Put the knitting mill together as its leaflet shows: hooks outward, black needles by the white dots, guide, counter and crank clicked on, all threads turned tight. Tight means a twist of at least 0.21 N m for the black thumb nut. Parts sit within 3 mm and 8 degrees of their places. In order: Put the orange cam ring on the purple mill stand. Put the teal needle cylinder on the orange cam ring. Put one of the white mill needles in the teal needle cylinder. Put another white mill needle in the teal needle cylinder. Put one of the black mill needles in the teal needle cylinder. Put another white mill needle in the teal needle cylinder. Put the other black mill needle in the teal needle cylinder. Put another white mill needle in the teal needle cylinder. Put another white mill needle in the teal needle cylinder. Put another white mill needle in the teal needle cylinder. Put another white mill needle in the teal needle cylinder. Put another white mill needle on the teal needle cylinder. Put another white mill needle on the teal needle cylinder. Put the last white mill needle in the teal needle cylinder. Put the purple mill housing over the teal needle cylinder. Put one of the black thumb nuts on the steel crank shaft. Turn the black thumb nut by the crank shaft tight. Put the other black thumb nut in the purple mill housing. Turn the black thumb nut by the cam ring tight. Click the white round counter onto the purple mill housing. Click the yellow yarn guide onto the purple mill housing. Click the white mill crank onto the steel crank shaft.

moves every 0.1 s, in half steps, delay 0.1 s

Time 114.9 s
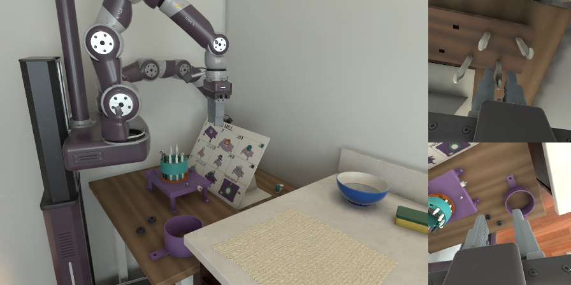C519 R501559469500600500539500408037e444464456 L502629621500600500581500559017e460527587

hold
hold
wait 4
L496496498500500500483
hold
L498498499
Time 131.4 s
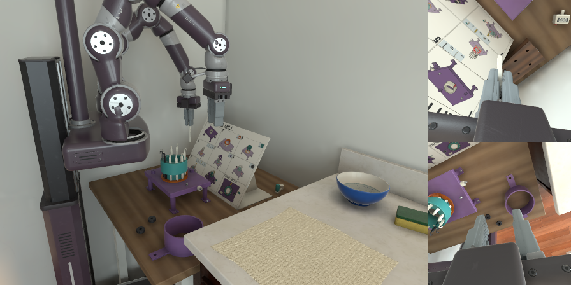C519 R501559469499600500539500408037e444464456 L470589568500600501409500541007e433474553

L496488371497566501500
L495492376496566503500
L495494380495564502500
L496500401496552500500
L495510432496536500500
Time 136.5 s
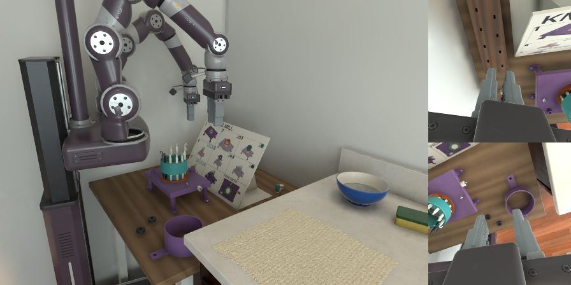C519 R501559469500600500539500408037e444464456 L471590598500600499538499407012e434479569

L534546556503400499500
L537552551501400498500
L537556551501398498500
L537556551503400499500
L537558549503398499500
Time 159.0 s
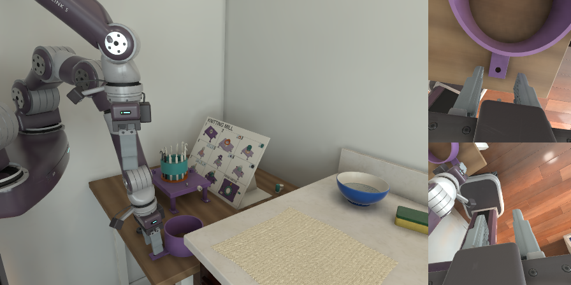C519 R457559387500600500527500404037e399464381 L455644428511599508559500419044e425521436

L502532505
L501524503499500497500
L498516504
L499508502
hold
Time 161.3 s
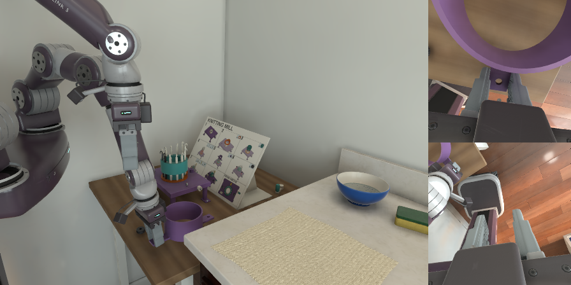C519 R457559387499600500527500404037e399464381 L456637432511599509566499425028e425516439

L509382552502448501500
L508380554502448501500
L509384557501446503500
L509390564501444503500
L515406578502442501500
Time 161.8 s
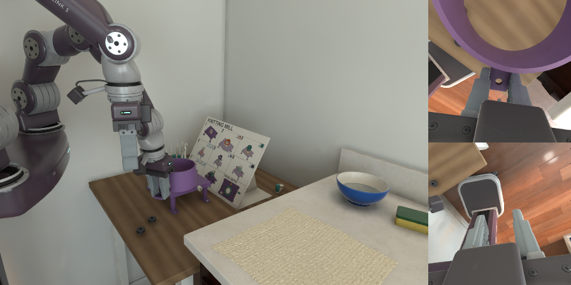C519 R457559387499600500527500404037e399464381 L459606445506599512593499464028e417492451

L519428593502442501500
L523454611502442501500
L527476620502444501500
L529490626502446501500
L529496626503446499500
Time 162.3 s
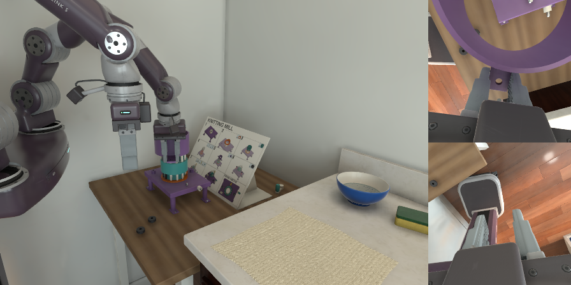C519 R457559387500600500527500404037e399464381 L465590470497599513599501517028e416485467

L527502620503448499500
L525506608503454499500
L519512580503466499500
L510516550503478499500
L503512524
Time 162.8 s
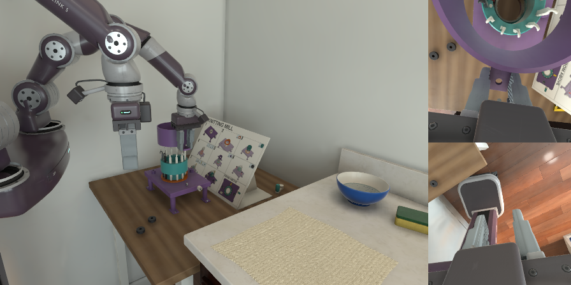C519 R457559387500600500527500404037e398464381 L472592499491599510582501557028e423492482

hold
hold
hold
hold
hold
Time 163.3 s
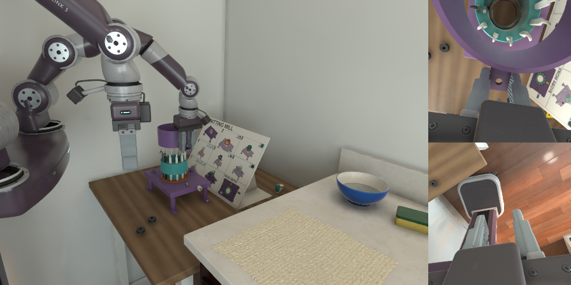C519 R457559387500600500527500404037e398464381 L473594502491599511580500560028e424494484

L498502499
L497508496500502500500
L497514496
L497516496502502501500
L499516497502502501500
L497516496502502501500
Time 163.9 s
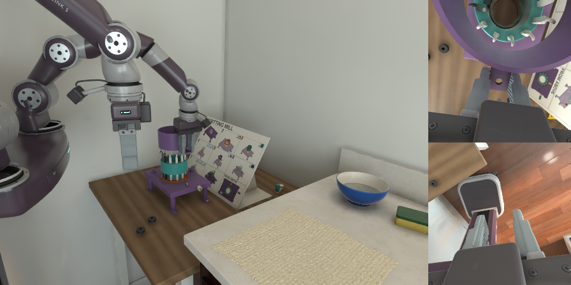C519 R457559387500600500527500404037e398464381 L473597502491599511581500559028e425496484

L496516495504500502500
L494514495507500504500
L495512497508500506500
L493512501
L495514504500500500500
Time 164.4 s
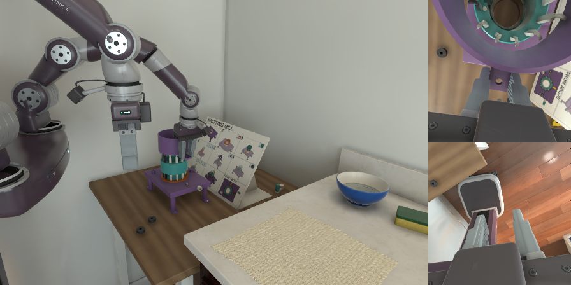C519 R457559387500600500527500404037e398464381 L472601501488598515581501558028e427499482

L497514505496500495500
L499512502494500495500
L501508498494500495500
L499504497
hold
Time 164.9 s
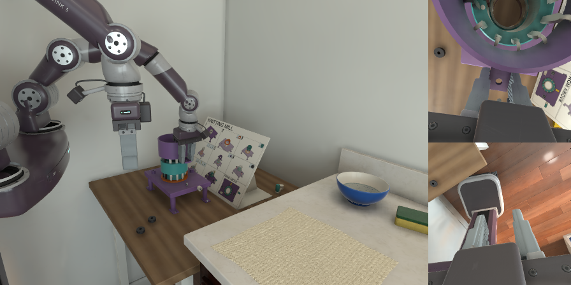C519 R457559387500600500527500404037e398464381 L472605501491599512581501558028e428500484

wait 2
L497498501
L497500501
L497506501
L496514500
L497522501
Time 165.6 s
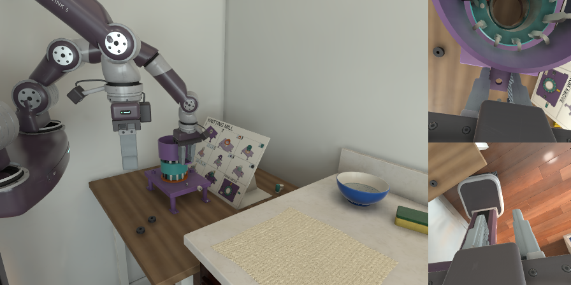C519 R457559387500600500527500404037e398464381 L472607501491599511581501558028e428501484

L497526501
L497532501
L497536501
L498540499
L498544499
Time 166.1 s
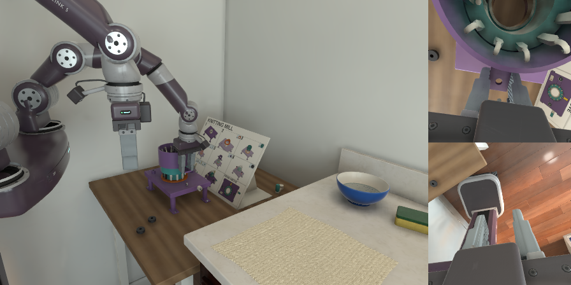C519 R457559387500600500527500404037e398464381 L472616501491599511581501558028e430507485

L498540499
L497530501
L497516501
hold
hold
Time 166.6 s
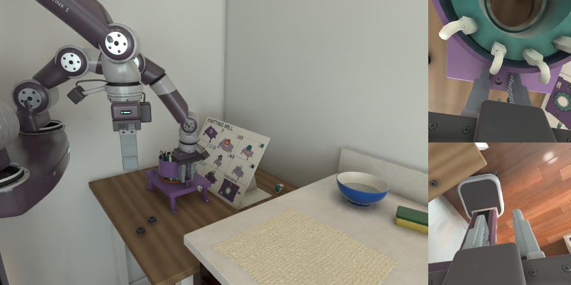C519 R457559387500600500527500404037e398464381 L472624501491599511581501558028e433514485

L498496499
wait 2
L498502499
L498506499
L498510499501500503500
L498512499
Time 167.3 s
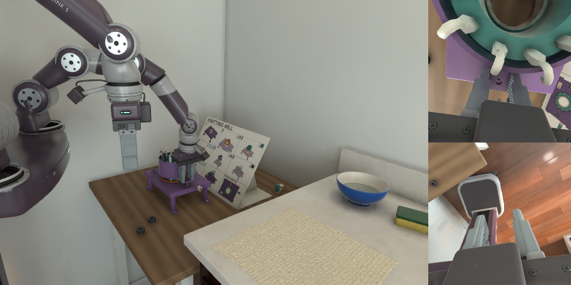C519 R457559387499600500527500404037e398464381 L472625501491599511581501558028e433514485

L500514500500500500500
L500514500
L498512499
L498508499
L497504501
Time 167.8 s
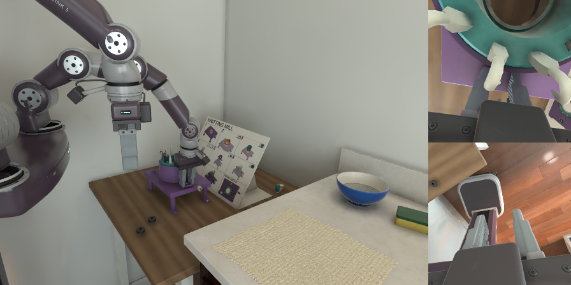C519 R457559387500600500527500404037e398464381 L472629501490599511581501558028e434518485

hold
hold
L498500499500500500512
hold
hold
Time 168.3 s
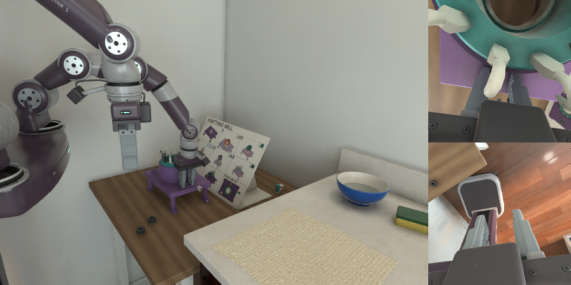C519 R457559387500600500527500404037e398464381 L472630501491599511581501558035e434519485

hold
L498490499
L497474496500502500500
L489462483496518498500
L475462466493540496500
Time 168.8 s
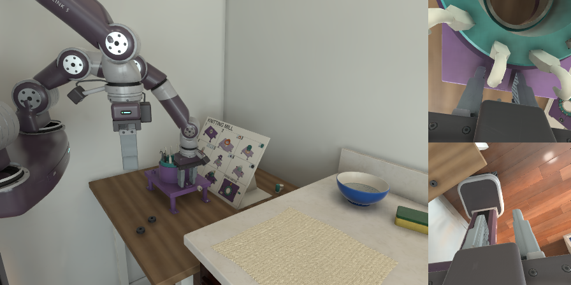C519 R457559387499600500527500404037e399464381 L472628501491599511582501558040e434517485

L458476451488562496500
Re502502501 L442494438483582498500e482456484
L436512432480594499500
L435526434478598502500
L438538438479598505500
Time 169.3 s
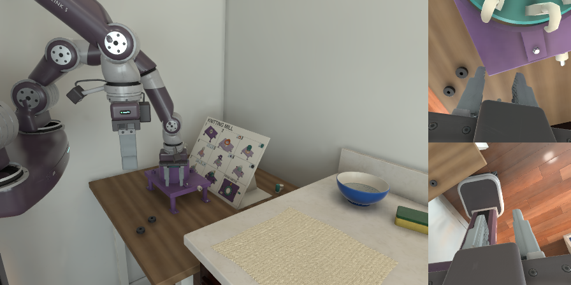C519 R456559387499600500527500404037e398464381 L461624487499600502600501500040e429504481

L441550444480598508500
L446554451482590509500
L457550462485576510500
L472536476490552506500
L487516491495522502500
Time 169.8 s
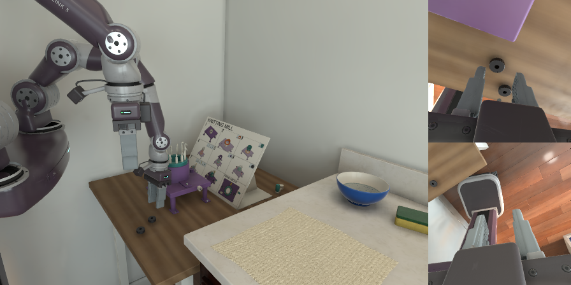C519 R457559387500600500527500404037e398464381 L446636473488599491566501425040e431513477

hold
L497498501500500500500
hold
L498498499
L498504499500500500504
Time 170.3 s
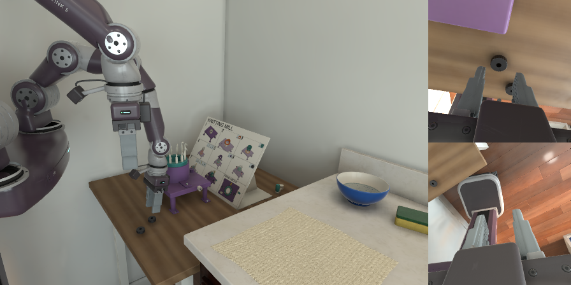C519 R457559387500600500527500404037e398464381 L445638472486598490558500419040e431515476

L496516500
L493528501
L491538500
L490538497
L493534496
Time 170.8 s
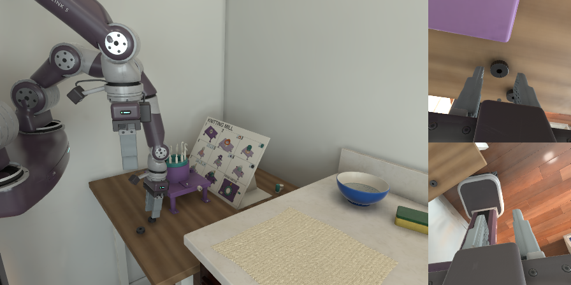C519 R457559387500600500527500404037e398464381 L444644472485598490558500418044e433520476

L495526497
L496518498
L496510498
hold
hold
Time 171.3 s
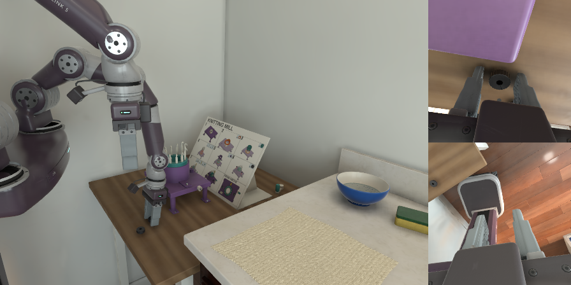C519 R457559387500600500527500404037e398464381 L443650471486598490558500419044e434526476

hold
L498504499498500499460
L498504499498500499460
L499504497499500502465
hold
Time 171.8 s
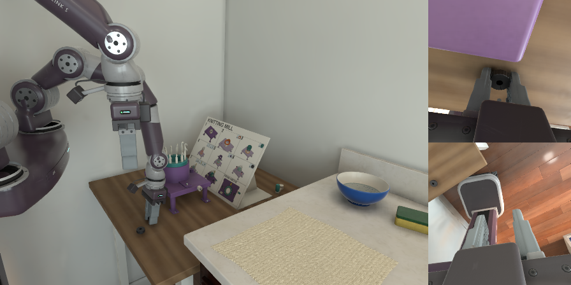C519 R456559387500600500527500404037e399464381 L442650472486599490558500419025e433526476

L499504497498500499500
hold
hold
L498482499
L501458503499504502500
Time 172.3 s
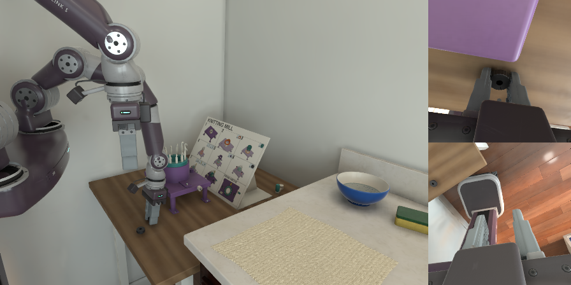C519 R457559387500600500527500404037e399464381 L442650471486598490558500419025e434526476

L510426512500514500500
L520404522500526500500
L531394536499540502500
L544396550501552503500
L560418566501556503500
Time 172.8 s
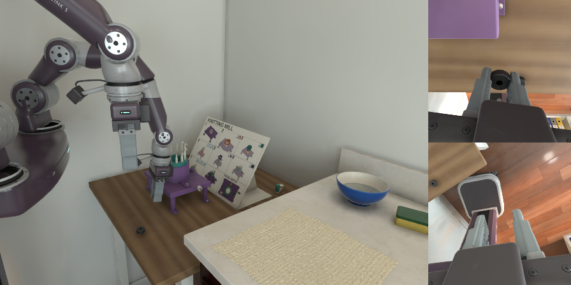C519 R456559387499600500527500404037e398464381 L449628477484598492537499407025e430509478

L576446579502556501500
L582482584502554501500
L578512579502548501500
L559528560503534499500
L534530538504522497500
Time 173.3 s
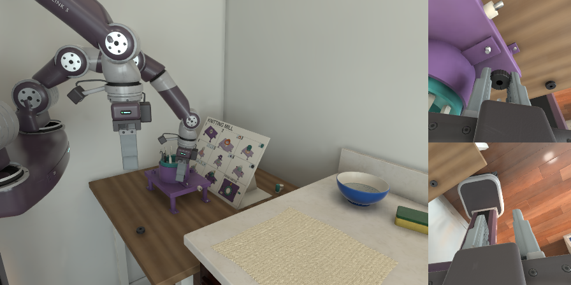C519 R457559387500600500527500404037e398464381 L469621497481598500491498400025e433512486

L514518516
L502504505
hold
hold
L500502500
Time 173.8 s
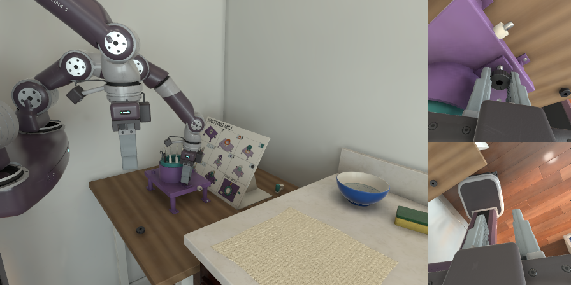C519 R456559387500600500527500404037e398464381 L472625500482598502484499401025e435518488

L499506502500502500500
L497510501
L497512501501508498500
L499510502499524497500
L499506502500544500500
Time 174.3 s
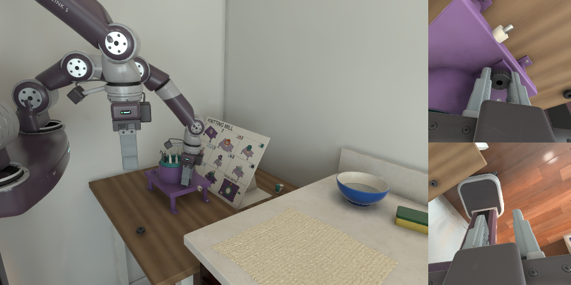C519 R457559387500600500527500404037e398464381 L472627501483598503479499402025e435519488

L501504503500566500500
L501504503500582500500
L503504504500588500500
L503504504500590500500
L503504504500592500500
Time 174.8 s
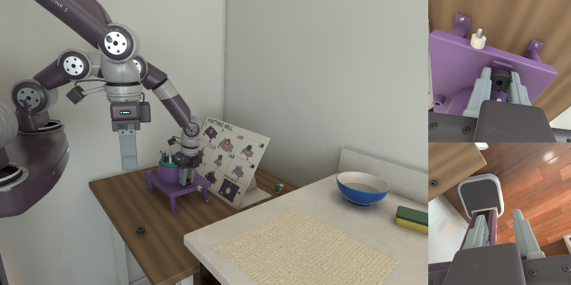C519 R456559387500600500527500404037e399464381 L472627501489599513422499437025e435518485

L504504502500590500500
L504502502500584500500
L504500502500576500500
L504496502500552500500
L502494501500530500500
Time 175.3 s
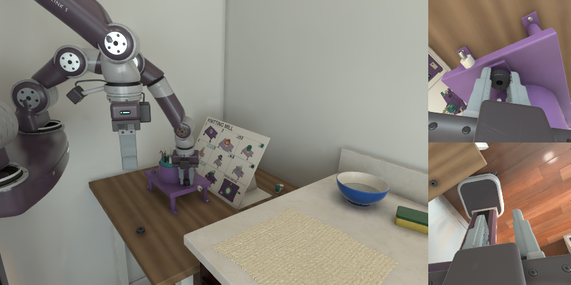C519 R456559387500600500527500404037e399464381 L473627501501599517400499508025e433514484

L502492501500514500500
hold
hold
L502492501500500500510
L502492501500500500509
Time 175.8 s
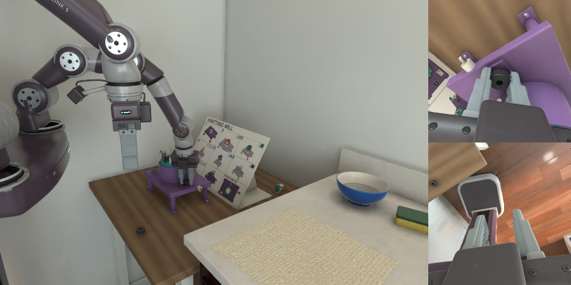C519 R457559387499600500527500404037e398464381 L473627501502599516401499517025e433513484

hold
hold
L498500499500492500500
L501502489500456500500
L508504481500418500500
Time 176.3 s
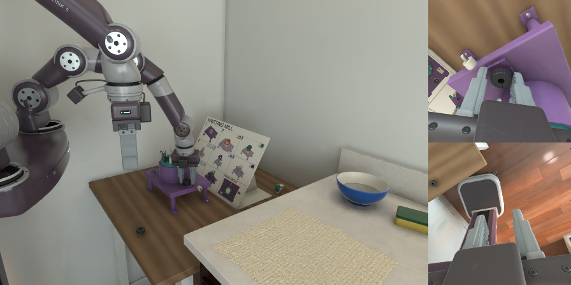C519 R457559387500600500527500404037e398464381 L473627501501599516400499510034e433512484

L514502482500400500500
L517500493500404500500
L500498522501440498500
L475498548
L465498536
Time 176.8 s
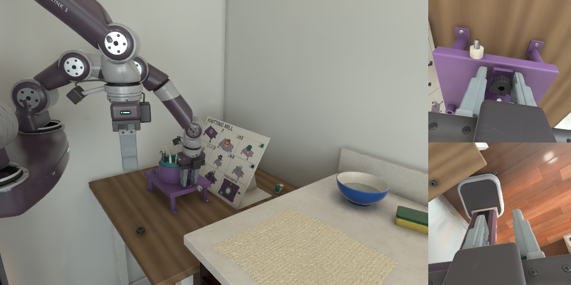C519 R457559386500600500527500404037e398464381 L473627501488598514419498442036e436519484

L472498501
L499498463500500500500
L526498446
L533498463
L525498500
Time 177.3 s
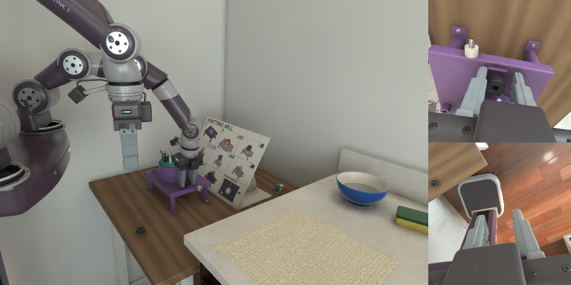C519 R457559387499600500527500404037e398464381 L474628497489598514419499442034e435517482

L498496538
L467500555
L464498538
L472498501
L499498463
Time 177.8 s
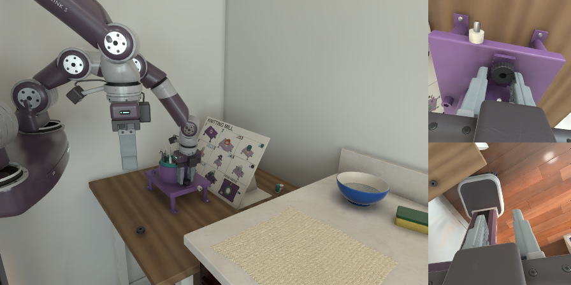C519 R456559387500600500527500404037e398464381 L470627504489599513419499442034e434516486

L529498445
L535498464
L525498500
L496498538
L467500555
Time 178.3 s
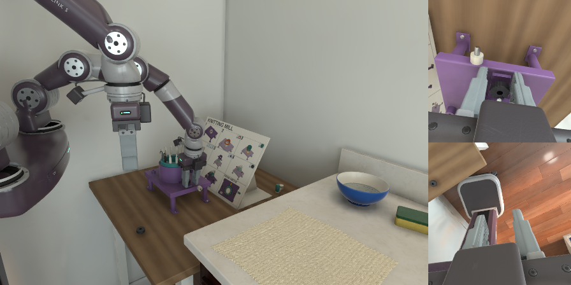C519 R457559386500600500527500404037e398464381 L476627498488598514419498442035e436519482

L463498537
L472498501
L502498462
L529496445
L533496463
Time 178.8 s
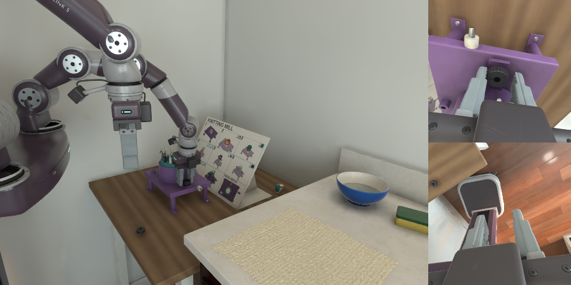C519 R457559388499600500527500404037e398464381 L472628500489598514419499442034e434516484

L524498501
L497498537
L467500555
L463498537
L472498501
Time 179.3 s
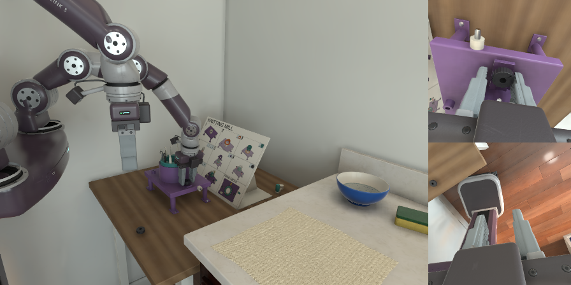C519 R456559386500600500527500404037e398464381 L471627504489598513419499442034e435518486

L502498462
L529498445
L533498463
L524496501
L497496539
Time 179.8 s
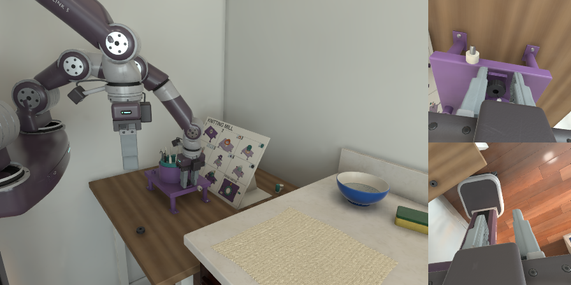C519 R457559387499600500527500404037e398464381 L475627497489598514419499442034e436518482

L467500555
L464500538
L472498501
L500498462
L529496445
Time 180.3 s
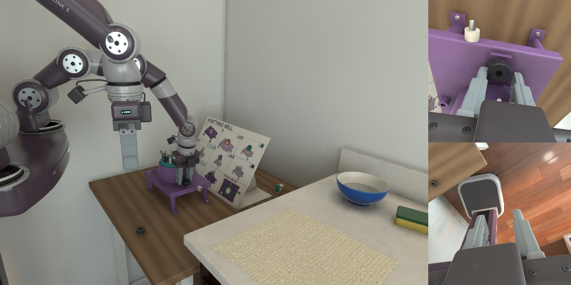C519 R457559387499600500527500404037e399464381 L469627503489599513419499442035e434516486

L533498463
L525498500
L497498537
L467500555
L463498537
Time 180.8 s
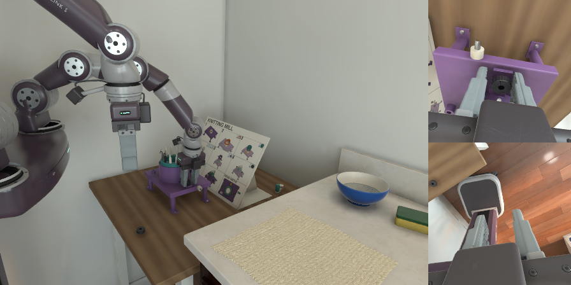C519 R456559386500600500527500404037e398464381 L473627501488598514419498442035e436519484

L472498501
L500498462
L529496445
L533498463
L525498500
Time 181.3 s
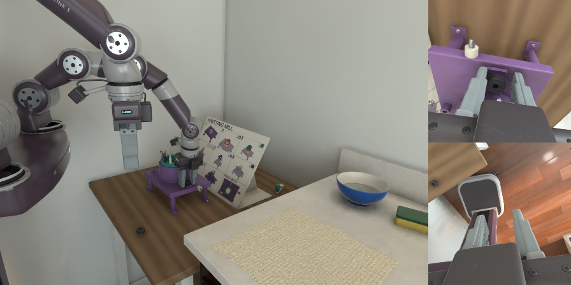C519 R457559387499600500527500404037e398464381 L474627497489598514419499442034e435517482

L497498537
L467500555
L463498539
L472498501
L500498462
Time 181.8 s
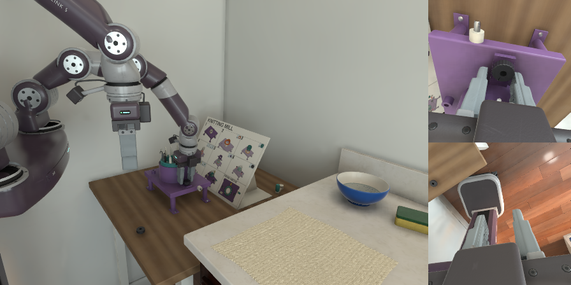C519 R456559387499600500527500404037e398464381 L470627504489599513419499442034e434516486

L529498445
L535498464
L525498500
L497498537
L467500555
